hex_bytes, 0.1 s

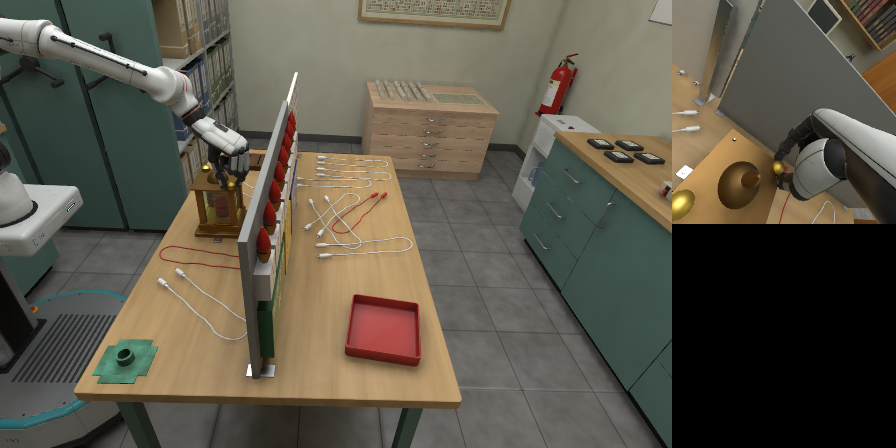R -273 561 996, -2 100 -10, 100 2 1, 4, tips 10 48 176, 31 85 179, 9 63 99, -14 58 88, -30 58 80. Base. Camera 753, 3 57 82, 100 -6 0

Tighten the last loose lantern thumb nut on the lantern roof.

800800800800800800FFF8177F980A7EE7F780C800800800800800800800800800800800800
